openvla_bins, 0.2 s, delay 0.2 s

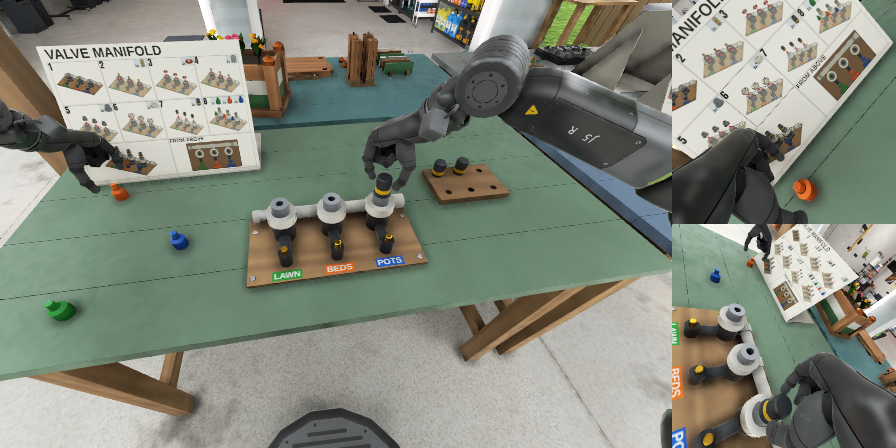R 90 -84 491, -1 67 75, -78 -47 41, 22, tips 15 21 124, 15 73 125, 6 44 74, -10 41 66, -22 39 60. L -519 -110 595, -2 66 75, -10 74 -66, 45, tips 16 -6 125, 15 -88 125, 7 -43 74, -10 -40 66, -21 -40 59. Base. Head -6 41. Camera 443, 1 -66 -75

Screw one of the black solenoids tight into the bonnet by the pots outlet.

128 128 128 128 128 128 42 128 130 128 128 126 128 128 128 128 128 128 128 128 128 128 128 128 128 128 128 128 118 128 128 128 128 128 128 128 128 128 128 128 128 128 128 128 128 128 128 128 128
